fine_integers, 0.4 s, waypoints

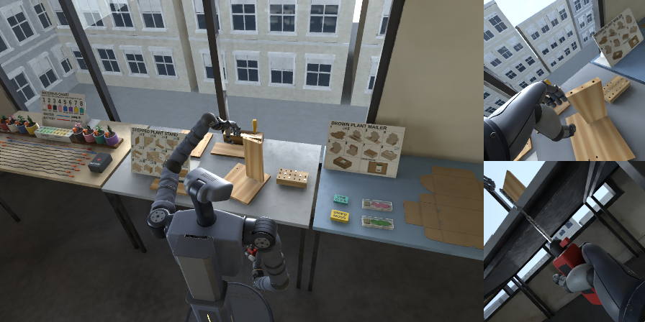R 332 -78 570, 59 80 5, 77 -59 26, 0, tips 23 33 125, 21 46 113, 6 33 95, -8 33 95, -25 45 105. L 608 -11 1169, -1 -22 -97, -92 38 -8, 51, tips 14 -14 124, 21 -80 125, 4 -80 125, -12 -81 122, -27 -82 109. Base. Camera -696 -348 2225, 72 17 -67, 16 -98 -8
33185,-7841,57049,-15579,-10672,-18789,0,2302,3267,12490,2061,4635,11254,574,3342,9500,-816,3304,9546,-2539,4520,10486,60824,-1133,116893,16519,-25028,2775,5100,1448,-1402,12393,2099,-8001,12515,404,-8003,12479,-1243,-8120,12161,-2722,-8245,10913,0,0,0

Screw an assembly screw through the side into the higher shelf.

33155,-7821,57051,-15620,-10709,-18749,0,2018,5372,11933,1937,3288,10423,613,2600,7768,-586,2505,8465,-1676,3571,9833,64695,-9835,115363,17053,-26390,29,5126,1460,-1371,12396,2095,-8018,12516,407,-8019,12483,-1247,-8103,12159,-2721,-8249,10911,-8,-2,2
